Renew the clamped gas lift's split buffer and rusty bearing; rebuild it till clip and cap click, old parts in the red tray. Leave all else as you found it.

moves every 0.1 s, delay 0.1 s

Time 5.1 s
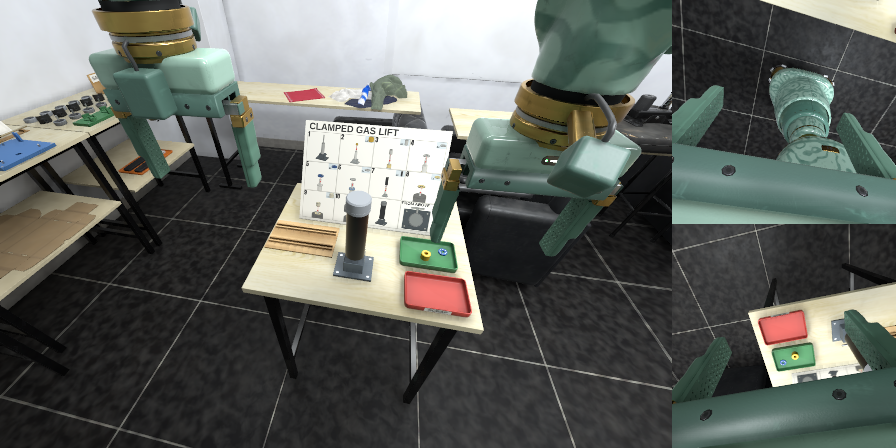C542 R542555304500600500402500517110e605504269 L460544322501600500598499482110e394507296 E509543

hold
B501500500
B505500501
R500500500 L500500500 B510500502
B515499504
B520499505
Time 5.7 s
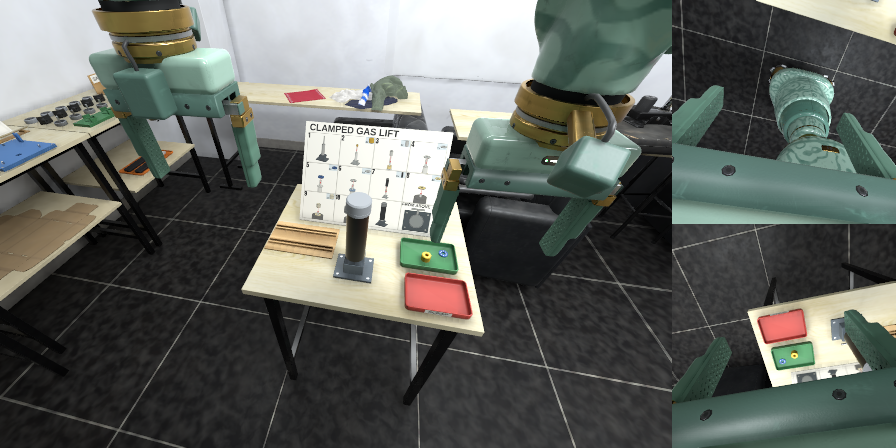C542 R542555304500600500402500517110e605504271 L460544322501600500598499482110e394507297 E509543

B523499505
B524499505
B524499505
R500499499 B524499505
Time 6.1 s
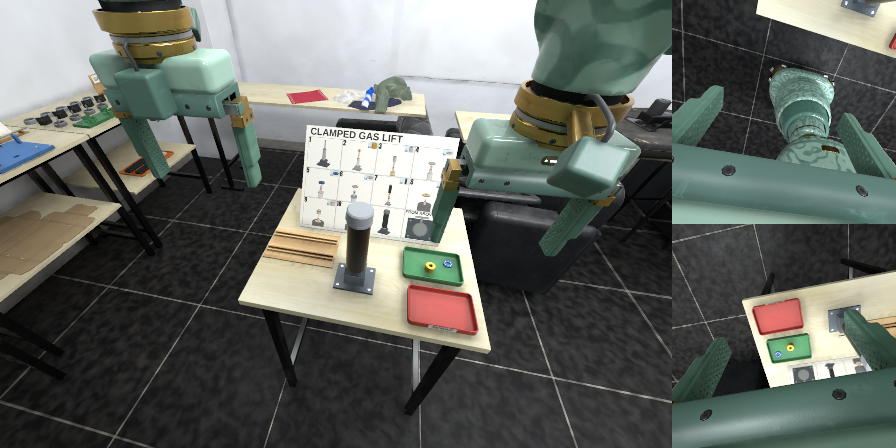C542 R542555304500600500402500517110e605504270 L460544322501600500598499482110e394507297 E509543

B522499505
B518499504
B514500503
B510500502
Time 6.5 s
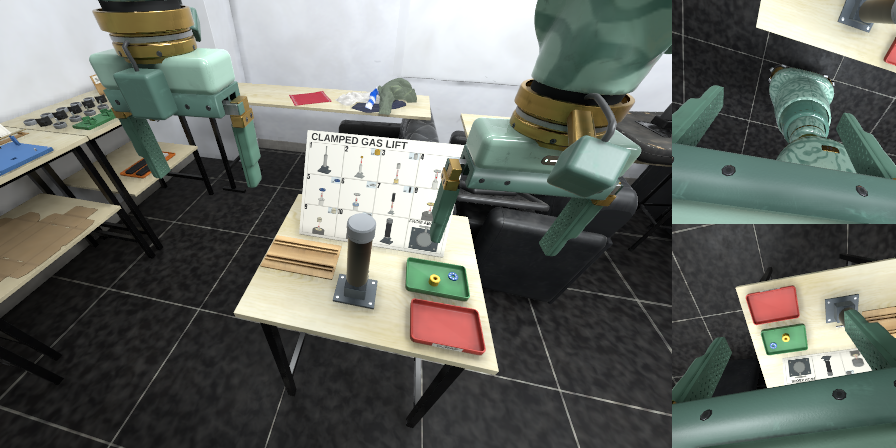C542 R542555304500600500402500517110e605503269 L460544322501600500598499482110e394507296 E509543

hold
hold
hold
hold
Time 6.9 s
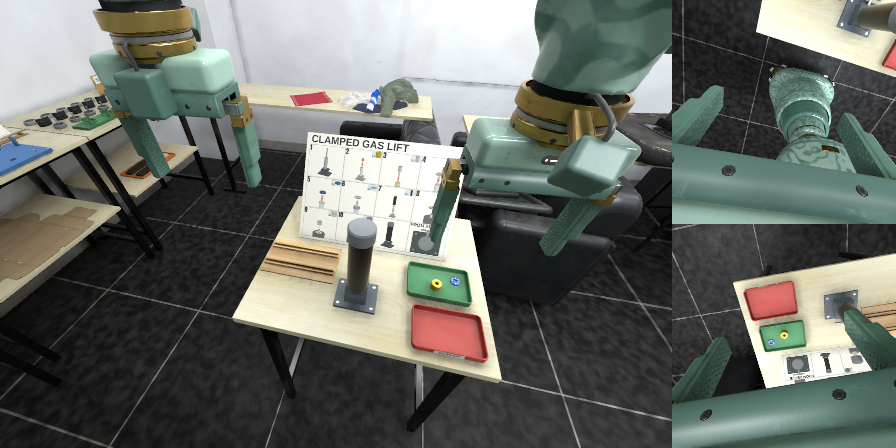C542 R542555304500600500402500517110e605504269 L460544322501600500598499482110e394507296 E509543

hold
hold
hold
hold
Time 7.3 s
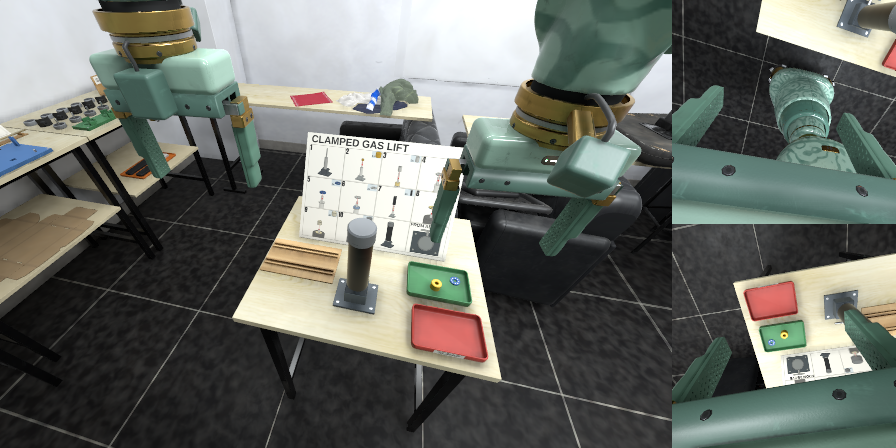C542 R542555304500600500402500517110e605504269 L460544322501600500598499482110e394507296 E509543

L504502501500504500462
L509506503500508500500
L515509506500513500500
L519511508500517500500
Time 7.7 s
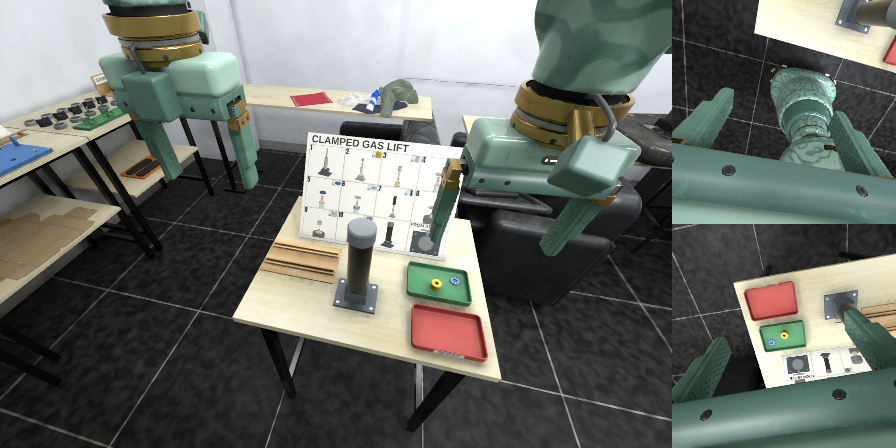C542 R542555304500600500402500517110e605504269 L462546323501600500597499475072e397508299 E509543

L521513508500518500500
L521513508500519500500
L521513508500519499500
L521513508500519499500
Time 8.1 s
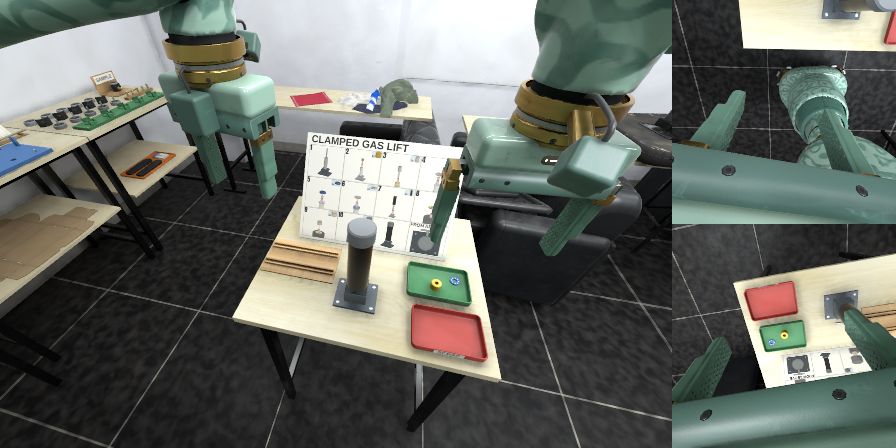C542 R542555304500600500402500517110e605504269 L471551327500600499587499450072e404513306 E509543

L521513509501518500500
L521513509501519500500
L521513508501519500500
L521513508500519499500
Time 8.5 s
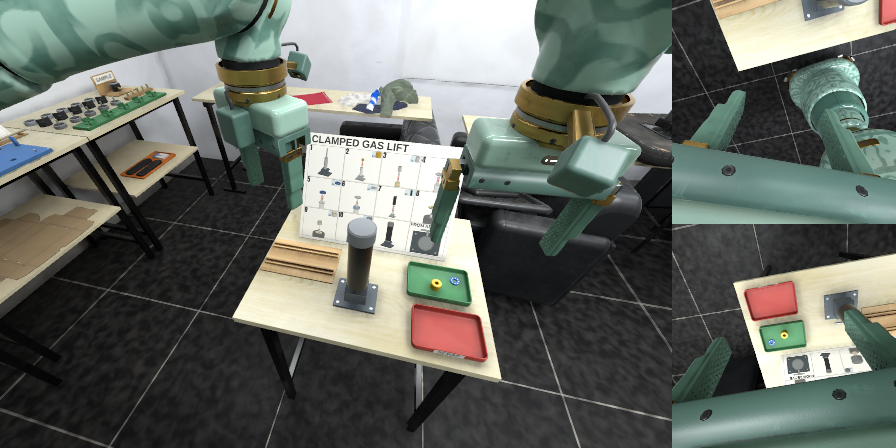C542 R542555304500600500402500517110e605504269 L480557330500600499570499428072e413518312 E509543

L521513508500518499500
L521513509500518500500e521520511
L521513508501519500500
L521513508501519500500
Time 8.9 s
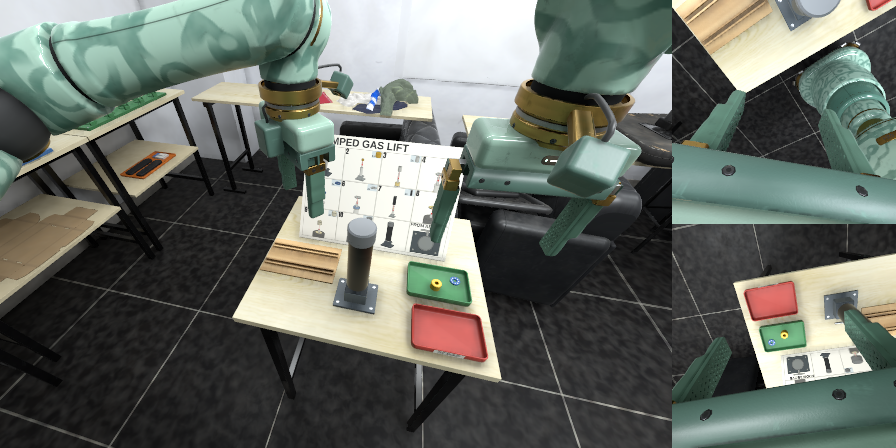C542 R542555304500600500402500517110e605504269 L489562334500600499548499412072e422526316 E509543

L521513508501519500500
L520513509500518500500
L521513509500518499500
L521514508501519499500
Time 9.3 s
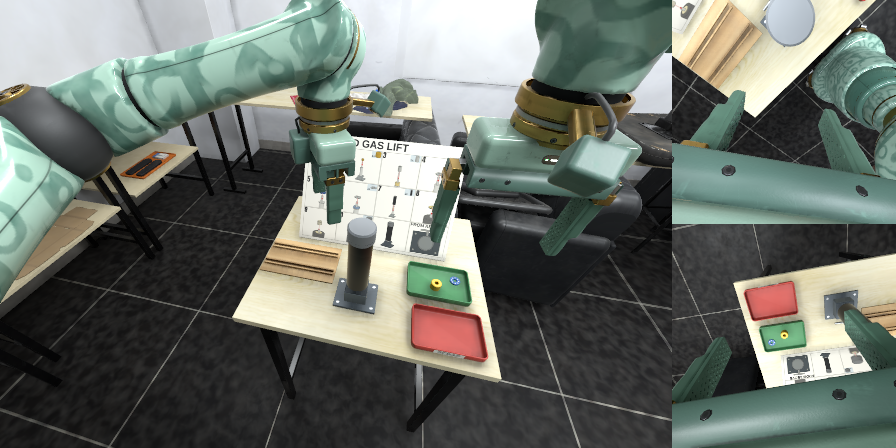C542 R542555304500600500402500517110e605503269 L497568338500600499523499403072e431532318 E509543

L521513508501519500500
L520513508501518500500
L520513508501518500500
L519513508500518500500e524519499
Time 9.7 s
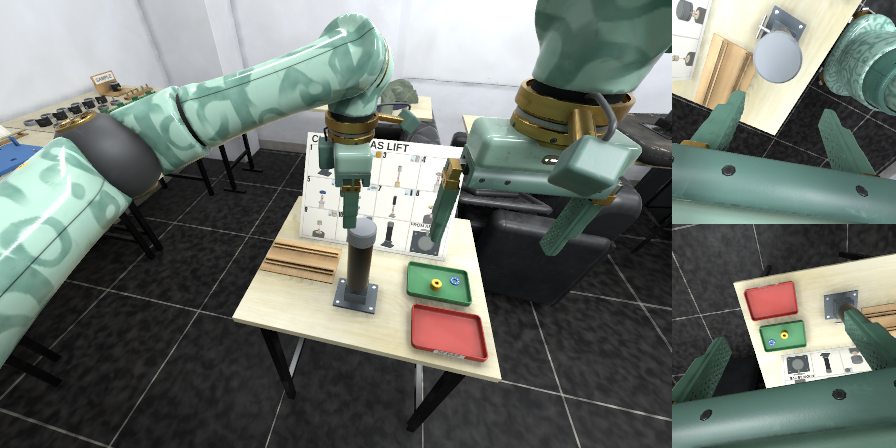C542 R542555304500600500402500517110e605503269 L506574341500600499496499400072e441539319 E509543

L516509506500514500500
L511506504501510500500
L505503502
hold
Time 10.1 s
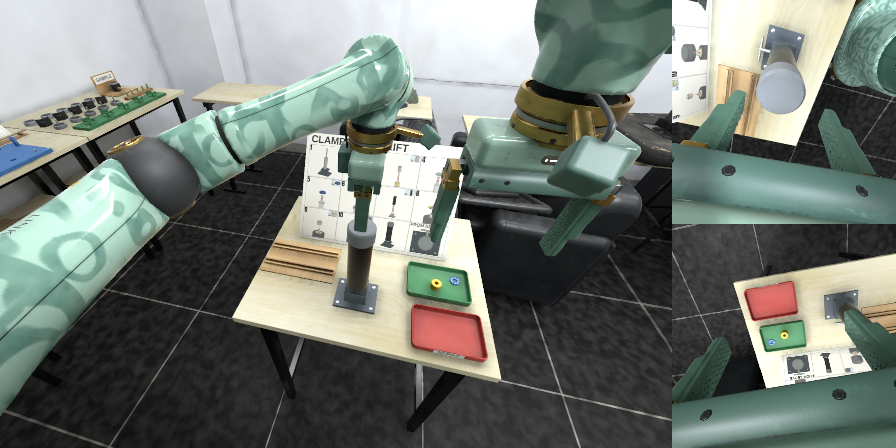C542 R542555304500600500402500517110e605504269 L512577344499600500477500403072e447543318 E509543

L500500500500500499500
hold
hold
hold
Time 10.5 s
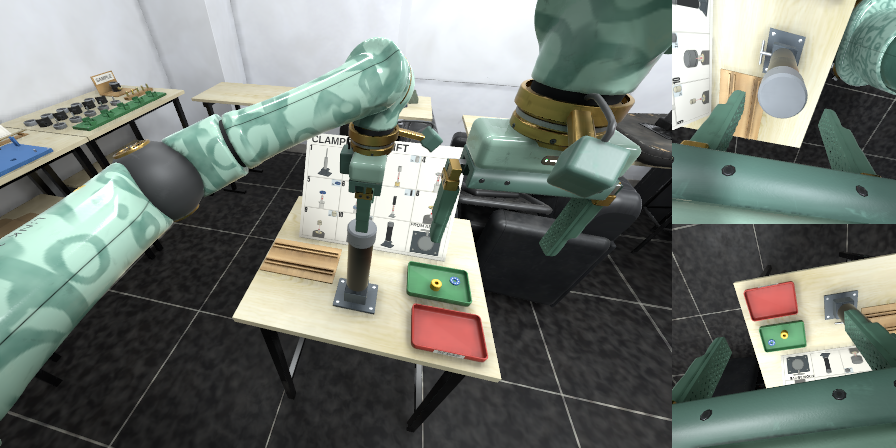C542 R542555304500600500402500517110e605504269 L512578344500600500476500403072e447544319 E509543

hold
L500498499
hold
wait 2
L498512500
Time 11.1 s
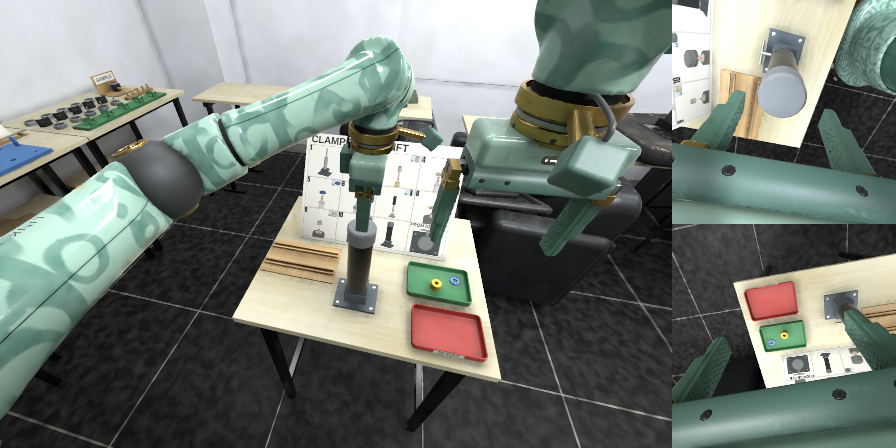C542 R542555304500600500402500517110e605504269 L512577344500600500477500403072e447544319 E509543

L497525500
L497528500
L499522500
L500516499
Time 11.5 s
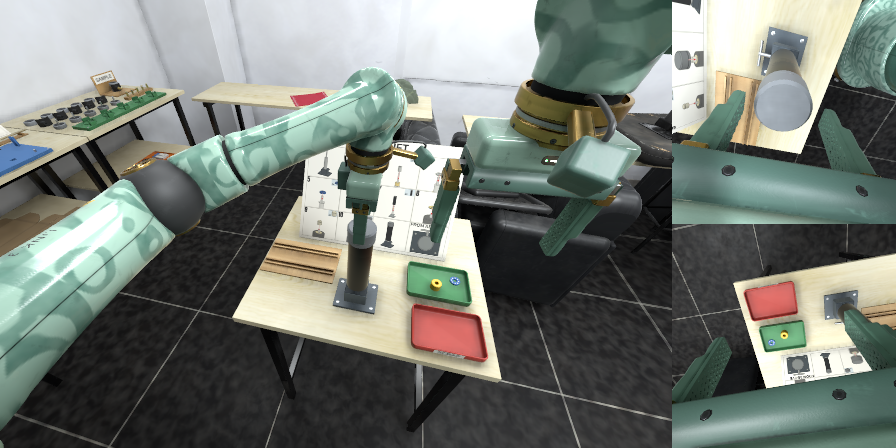C542 R542555304500600500402500517110e605504269 L512587344500600500477500403072e446551318 E509543

L500512499
L500507499
hold
hold
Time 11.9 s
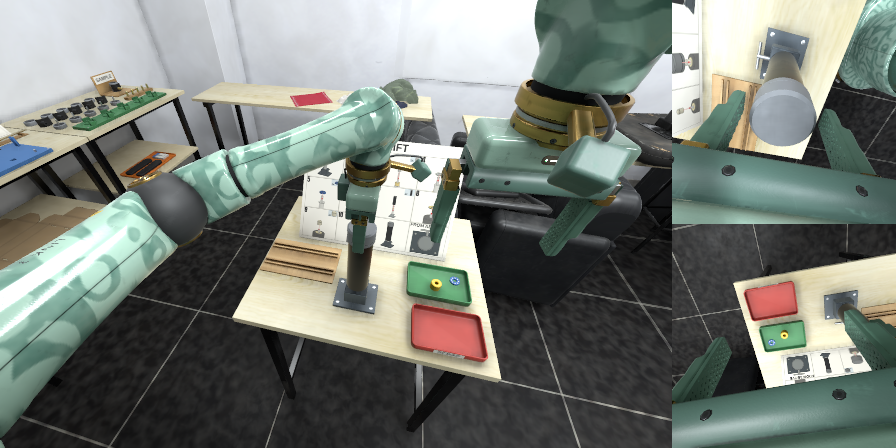C542 R542555304500600500402500517110e605504269 L512591344500600500476500403072e446554318 E509543

hold
L500499500500500500460
L500499500500500500460
L500499500500500500460
L500499499500500500490
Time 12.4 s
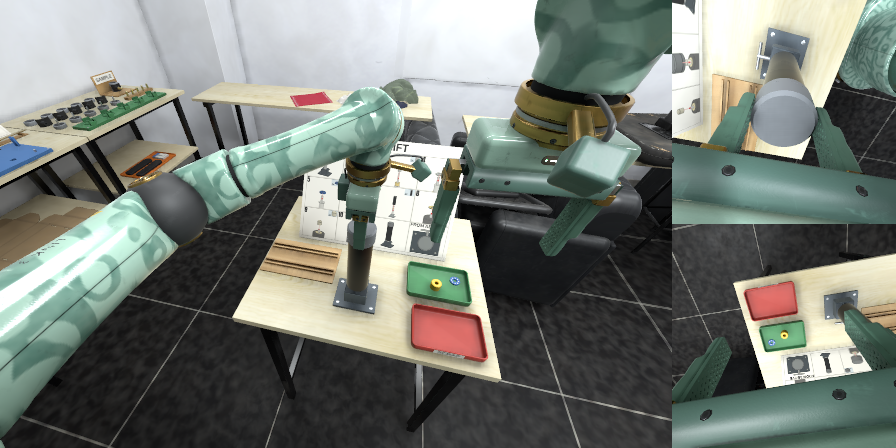C542 R542555304500600500402500517110e605504269 L512591344500600500476500403055e446553318 E509543

L500498499500500500490
L500496499500500500490
L500495499
L500493499
L499485499
L499473500e502483502
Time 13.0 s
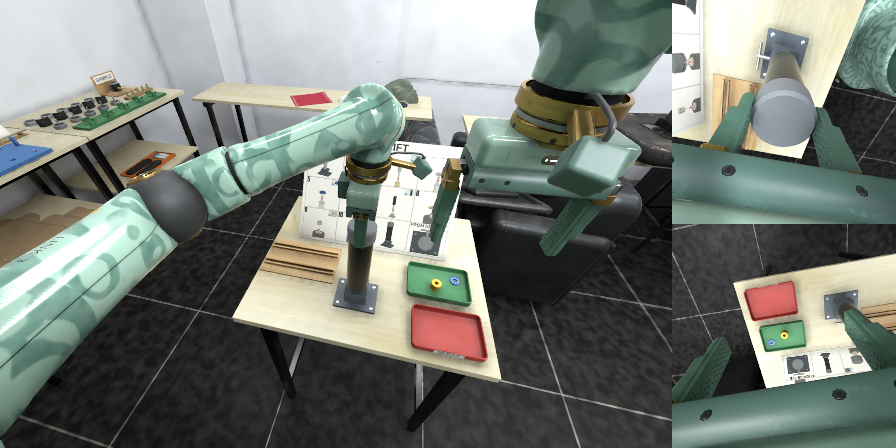C542 R542555304500600500402500517110e605504269 L512589344500600500477500403055e446551318 E509543

L494469501
L485476500
L472493501
L460511502
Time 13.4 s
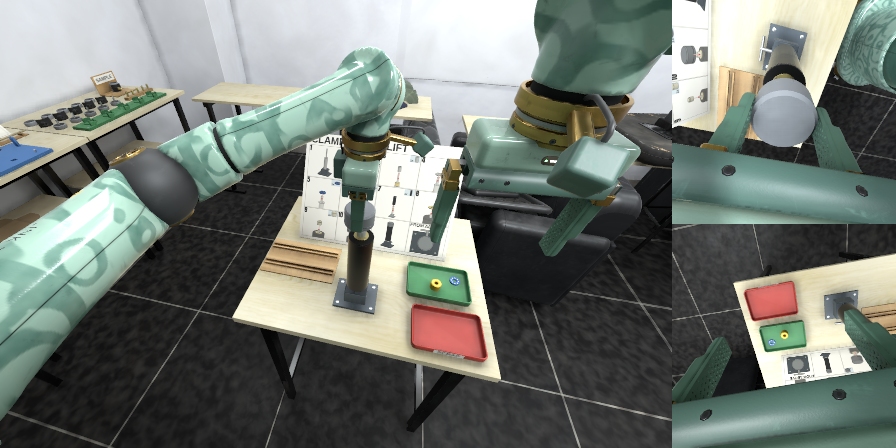C542 R542556304500600500402500517110e605504269 L507578344500600500476500403055e441545319 E509543

L458529502
L466542501e469537492
L473550500500500501500e478543489
L476553500
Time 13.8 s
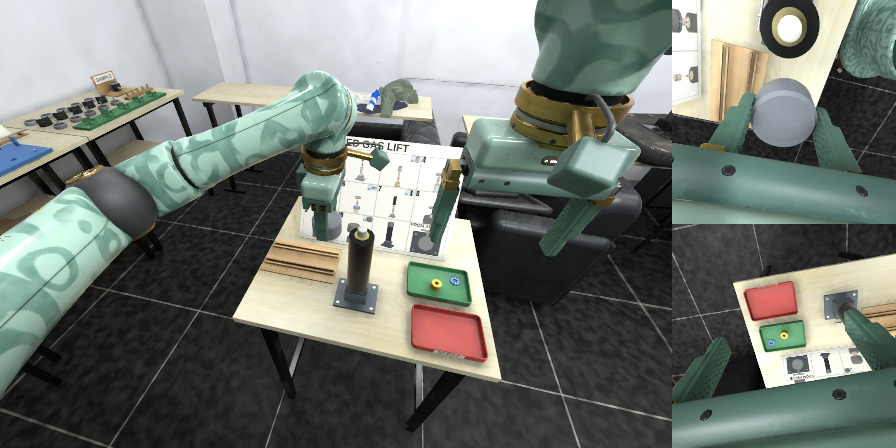C542 R542555304500600500402500517110e605504269 L493592345501600499476499403055e427559316 E510543

L477553500
L477553500
L476553500
L476553500e487536478
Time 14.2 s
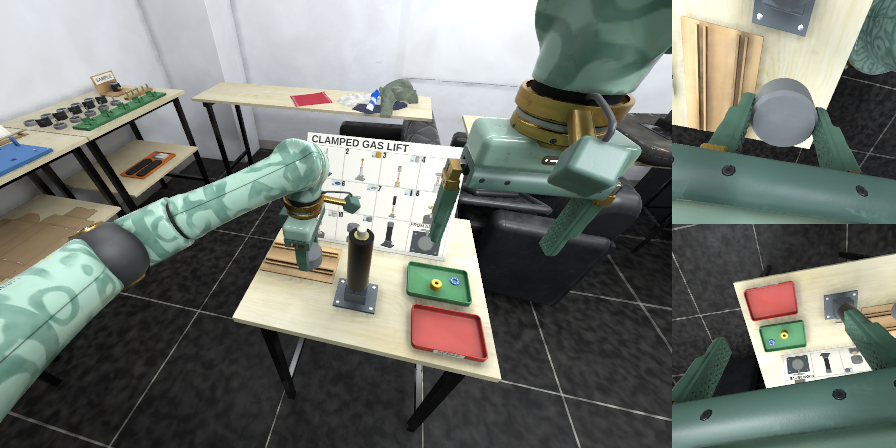C542 R542555304500600500402500517110e605504269 L483614346500600499476499403055e420574309 E509543

L479550500
L483546499
L488536499
L494526499
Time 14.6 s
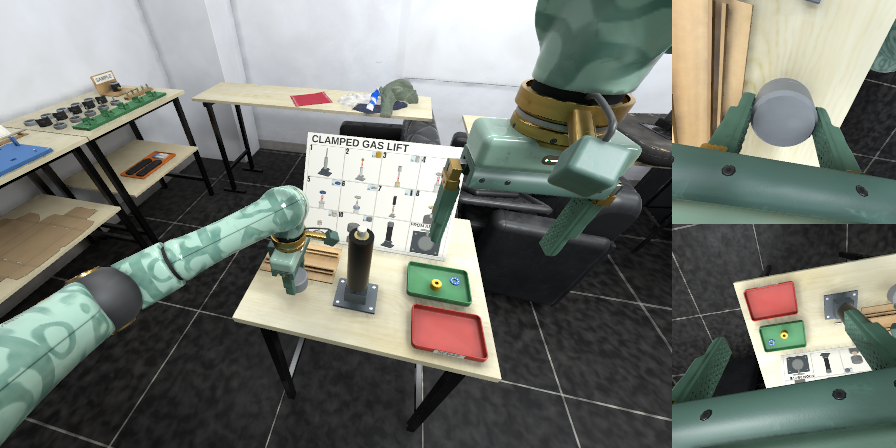C542 R542555304500600500402500517110e605504269 L475635346500600499476499403055e417585302 E509543

L498517500
L500511500
L500506499
L501502499
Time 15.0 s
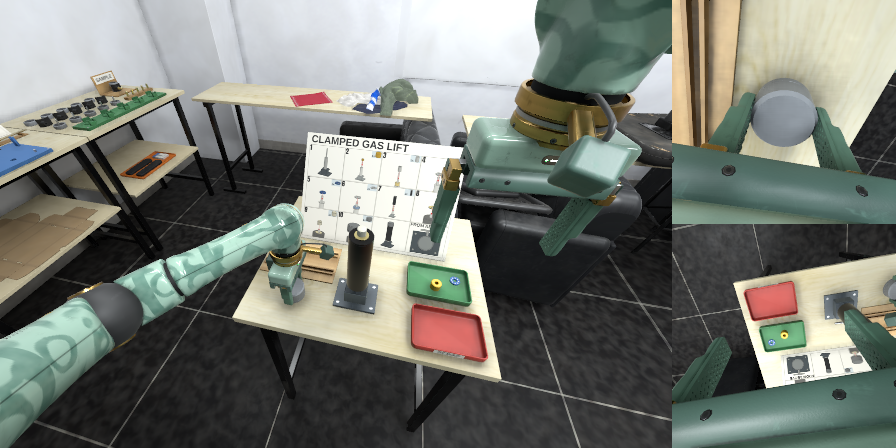C542 R542555304500600500402500517110e605504269 L474642347500600500476500403055e418587300 E509543

hold
hold
L500500500500500501518
hold
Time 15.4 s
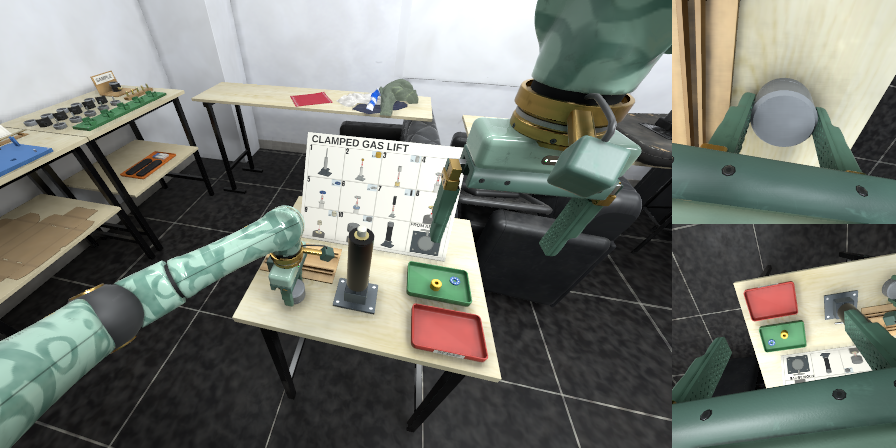C542 R542555304500600500402500517110e605504269 L474642347500600500476500403069e418587300 E509543

L500499500
hold
hold
hold
L500491500
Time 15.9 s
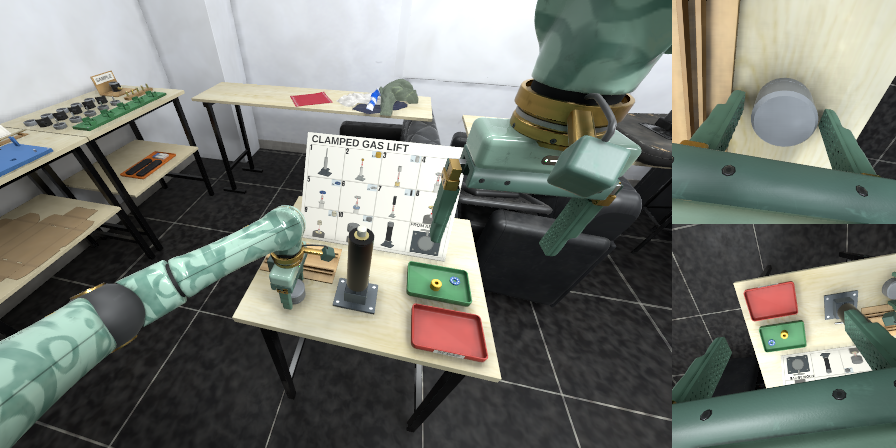C542 R542555304500600500402500517110e605504269 L474642347499600500476500403073e418587300 E509543

L500477500
L503465500500500499460
L508458500
L515454499500500500500
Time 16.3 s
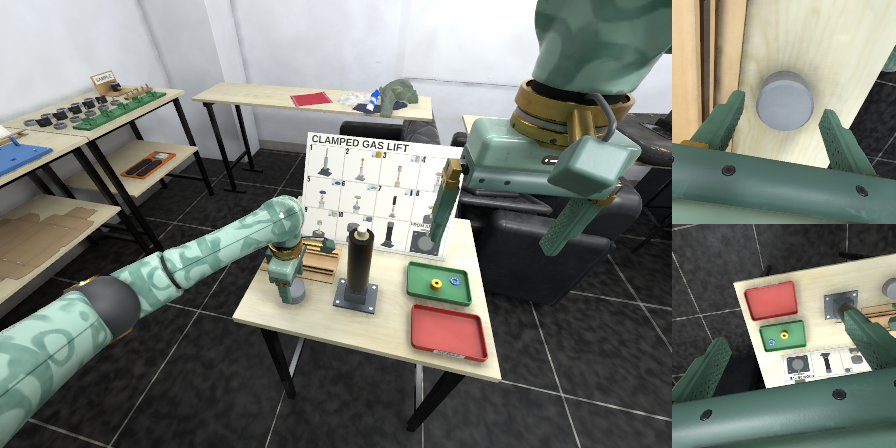C542 R542555304500600500402500517110e605504269 L475632347500600500476500403049e417582304 E509543

L523453499
L528453499
L528453499
L528453498e522470517
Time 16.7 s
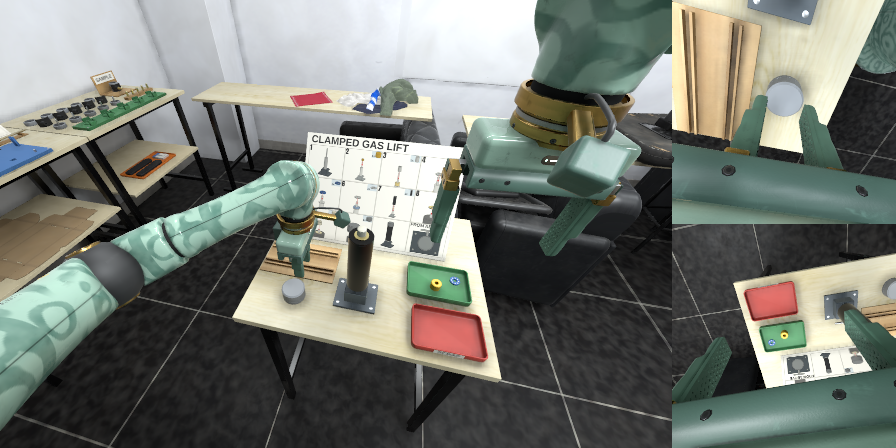C542 R542555304500600500402500517110e605504269 L484612346500600500476500403033e423570312 E509543

L528454498
L528454499
L527454499
L529456498
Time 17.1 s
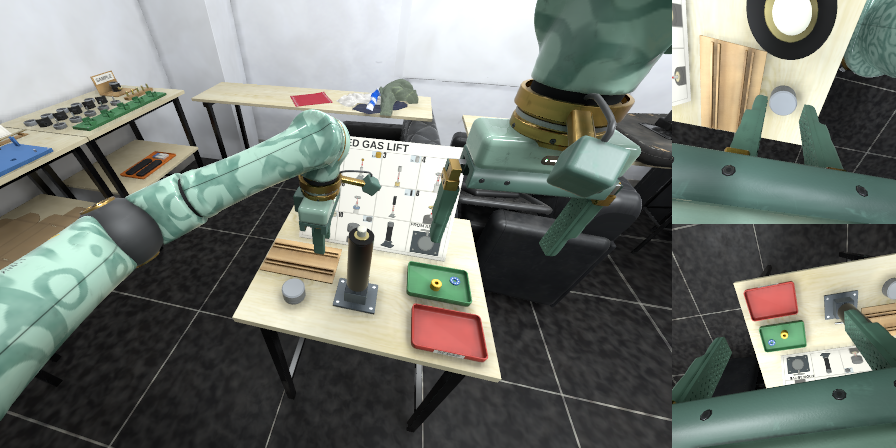C542 R542555304500600500402500517110e605504269 L496593345500600500477500403033e433555317 E509543

L533461498
L532474498
L527491498e526496499
L517508498
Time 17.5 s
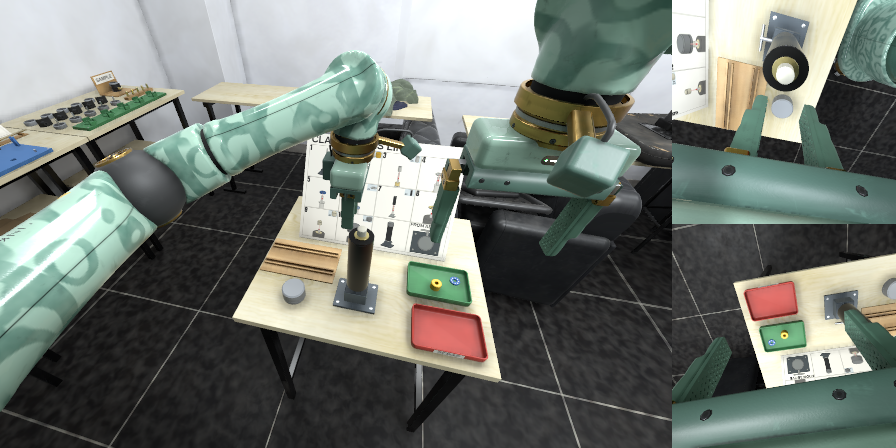C542 R542555304500600500402500517110e605504269 L508580344499600500477500403033e445546319 E509543

L508519499
L502521500
L499519499
L499513499
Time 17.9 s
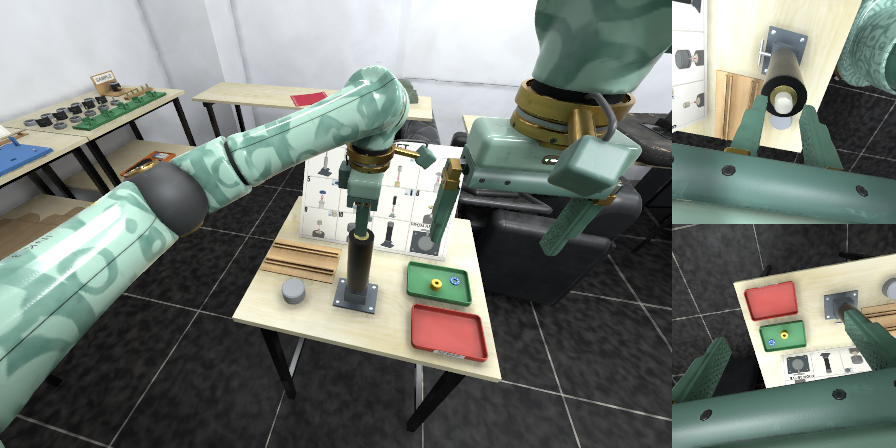C542 R542555304500600500402500517110e605503269 L512587344499600500477500403033e447552318 E509543

hold
L500501500
hold
hold
L500500499500500500467
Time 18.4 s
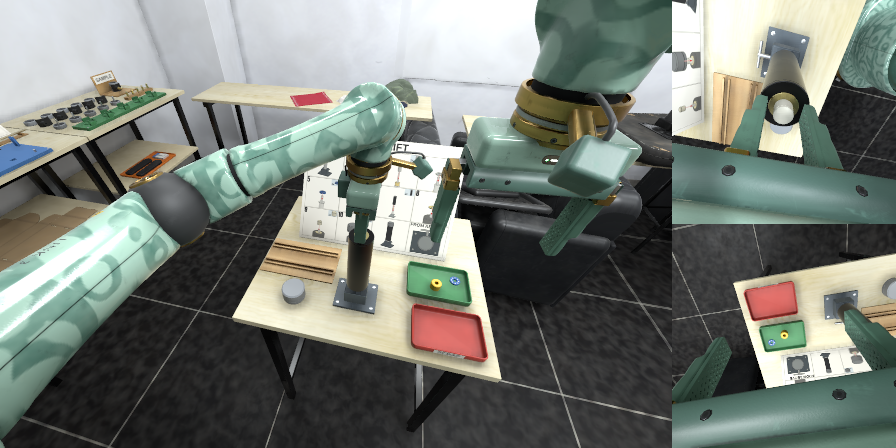C542 R542555304500600500402500517110e605504269 L512589344500600500477500403033e447553318 E509543

hold
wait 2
L500499499
L500497499
L500495499
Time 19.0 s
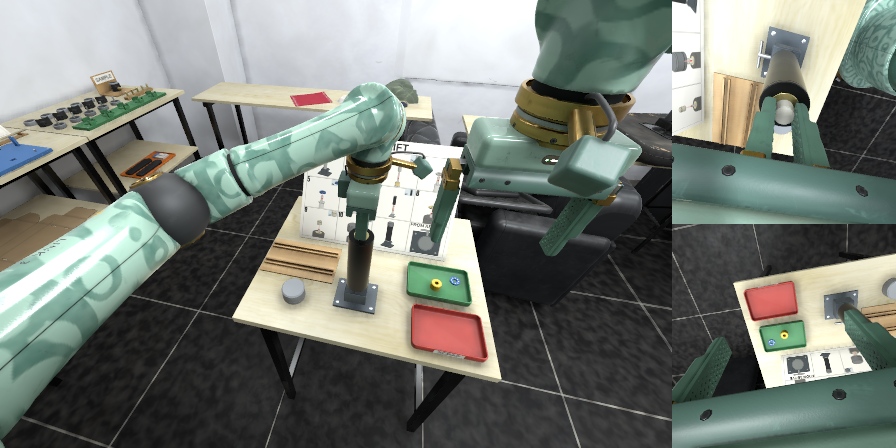C542 R542555304500600500402500517110e605503269 L512589344499600500477500403017e447553317 E509543

L500494499
L500493499
hold
L499490499
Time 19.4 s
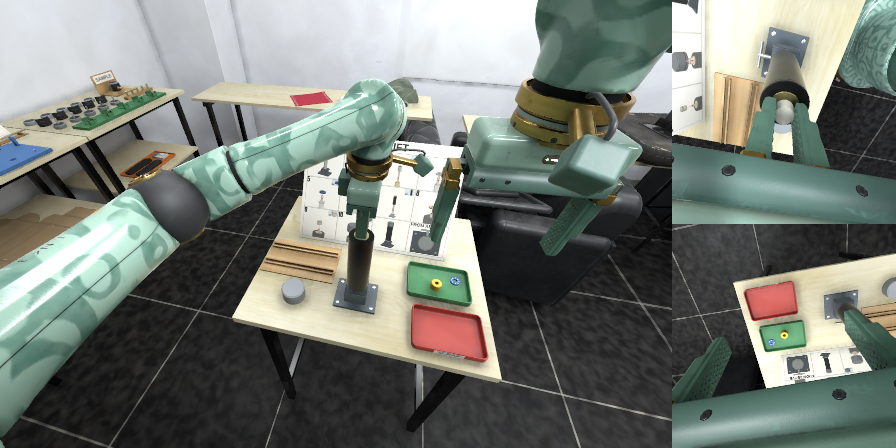C542 R542555304500600500402500517110e605503269 L512588344500600500477500403017e447552318 E509543

L500482499
R497502503500502500460 L495478502
R492506508500505500460 L487483507
R486512517500510500460 L478499513
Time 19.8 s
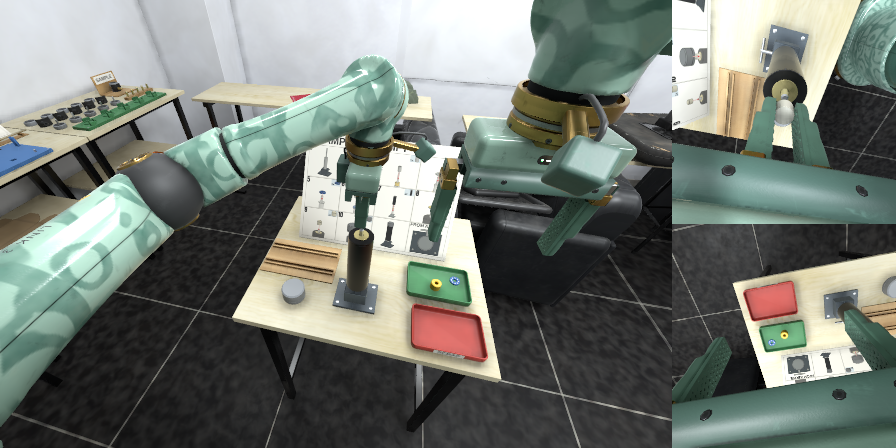C542 R541556306500600500402500521081e604504271 L509581346500600500477500403017e445547319 E509543

R480517526500514500486 L470518518
R476521531500517500500 L467534519e478532496
R474522531501518500500 L469542517
R474522531501518500500 L471546515
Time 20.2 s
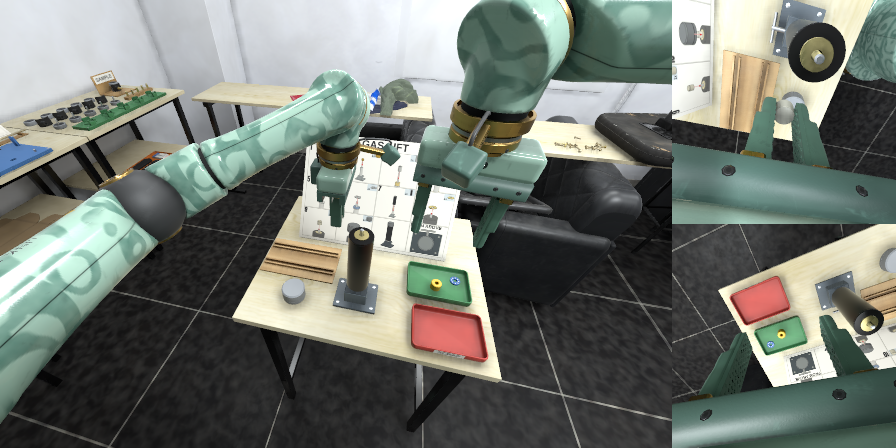C542 R532564318500600499409500542067e594508280 L497592353500600499476499403017e437557317 E509543

R475522531501518500500 L473547514
R475522532501518500500 L473548514
R474522533501518500500 L472548515
R474521532501518500500 L472547515
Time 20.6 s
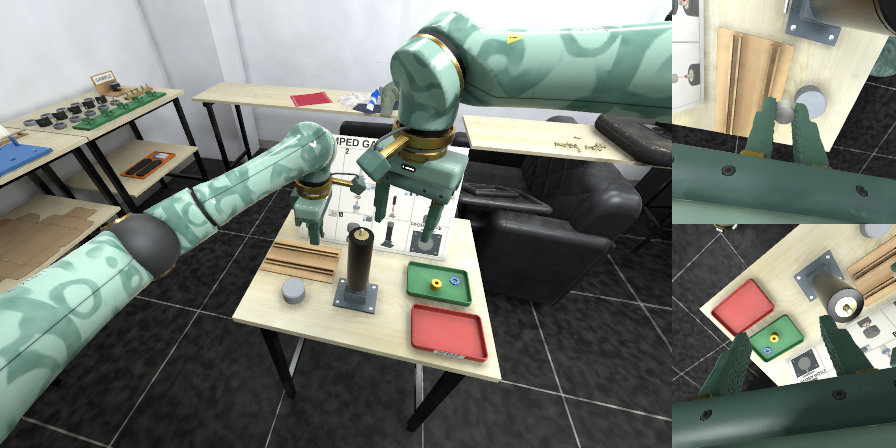C542 R521574331500600499423501564067e580514290 L486612360500600499476499403017e432570313 E509543

R475521530501517500500 L473547514
R479518526501515501500 L476545513
R484514521501512501500 L481541511
R490508513501507500500 L488534507
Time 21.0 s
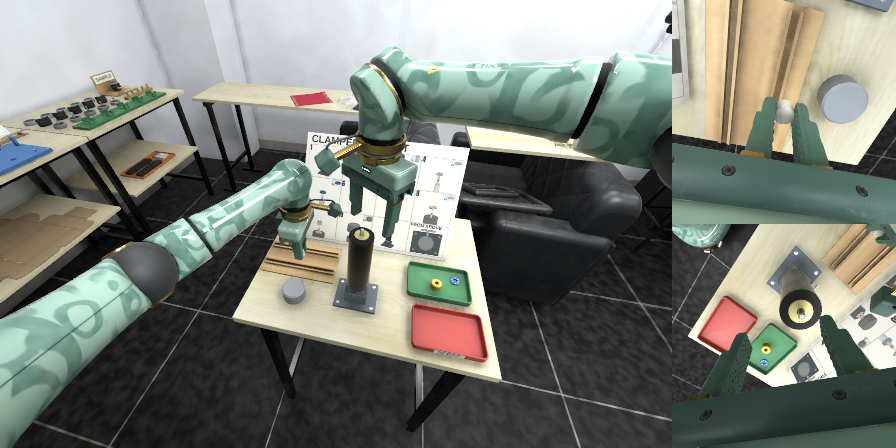C542 R513581342500600499439501579067e567521295 L476631366500600500476500403017e430578309 E509543

R496503505501503500500 L494525503500500500500
L498515501
L500509499
L501505499
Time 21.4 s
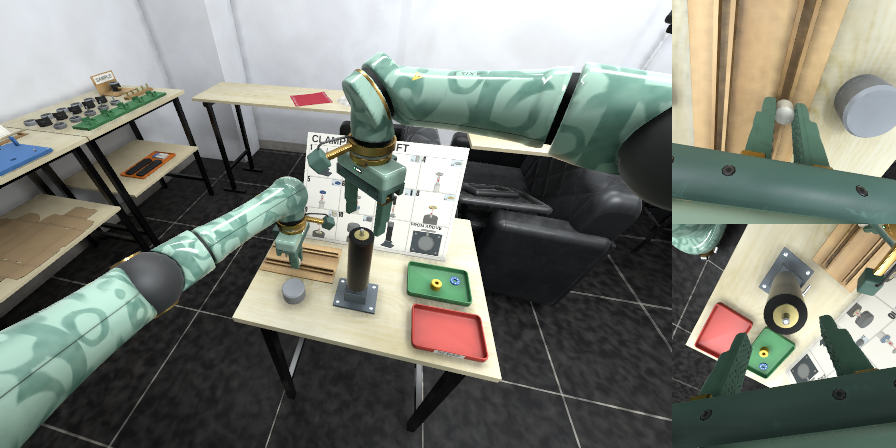C542 R512582344500600500441500581067e565522295 L474639367500600500476500403017e432580308 E509543

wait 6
R500499499
hold
hold
R499506500
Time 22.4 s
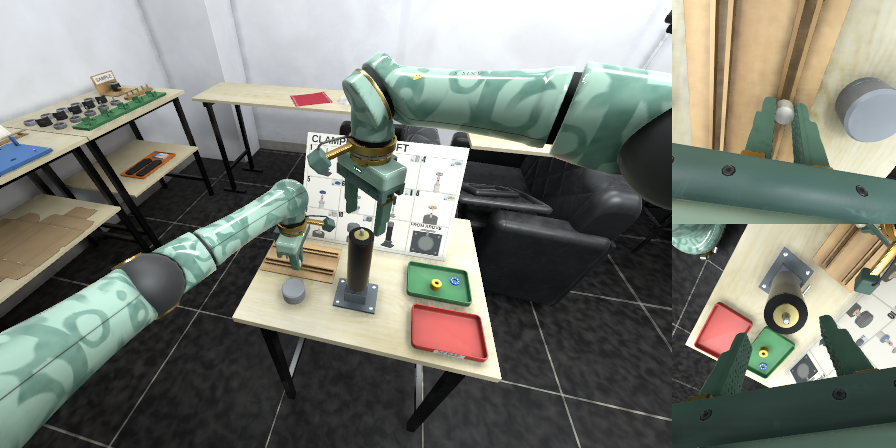C542 R512582344500600500441500581067e565522295 L475639367500600500477500403017e432580308 E509543

R498514500
R498520499
R498522499
R499522499
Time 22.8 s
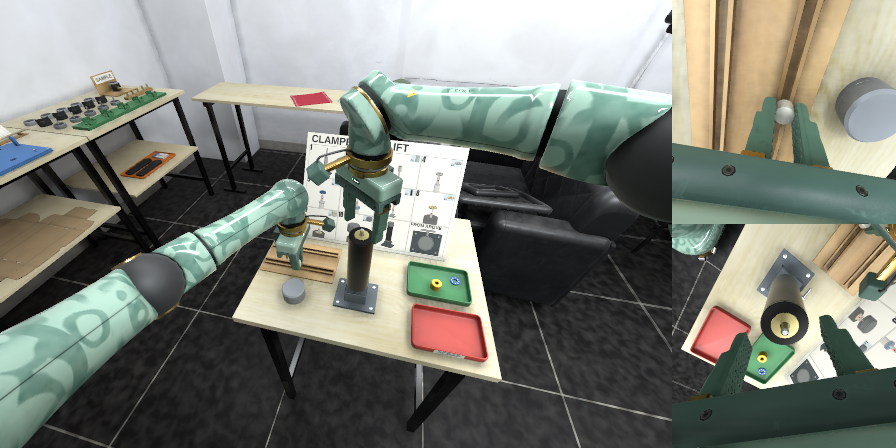C542 R511590344500600500441500581067e565526296 L475639367500600500477500403017e432580308 E509543

R500522500
R501520500
R500516499
R500509499
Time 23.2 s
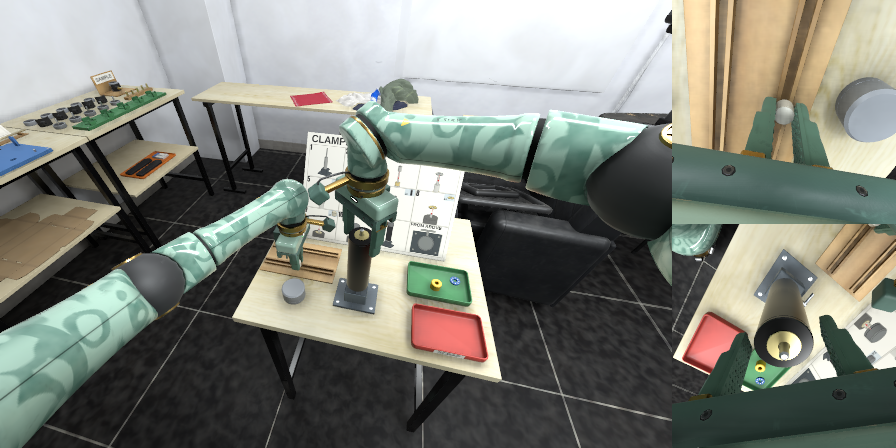C542 R511598344500600500441500581067e565531297 L475639367500600500477500403017e432580308 E509543

hold
hold
hold
R500499499500500500460
R500499499500500500460
